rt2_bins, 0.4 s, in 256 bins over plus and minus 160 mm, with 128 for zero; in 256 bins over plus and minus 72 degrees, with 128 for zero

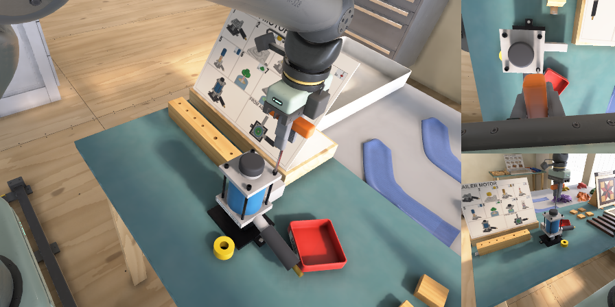R 568 -92 1093, 0 0 -100, 99 12 0, 19. Camera 200 -342 1474, 49 51 -71, 78 -62 9

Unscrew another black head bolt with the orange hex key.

0 130 129 128 128 129 215 255
